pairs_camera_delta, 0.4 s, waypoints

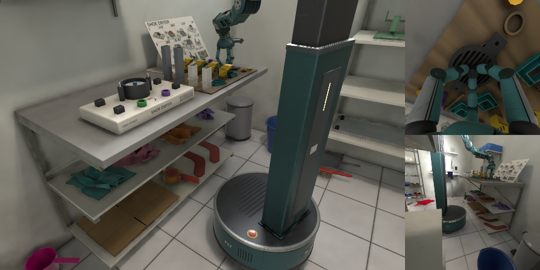R 137 -407 1419, 8 88 47, -39 46 -80, 19, tips 0 -17 152, 16 9 152, -16 9 152. Base. Camera 1199, -2 -86 -50

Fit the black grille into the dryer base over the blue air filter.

grip=-18 thumb thumb_x=+0 thumb_y=+17 thumb_z=-8 index index_x=-21 index_y=-12 index_z=-12 middle middle_x=+21 middle_y=-12 middle_z=-12 | base forward=+0 left=+0 turn_left=+0.0
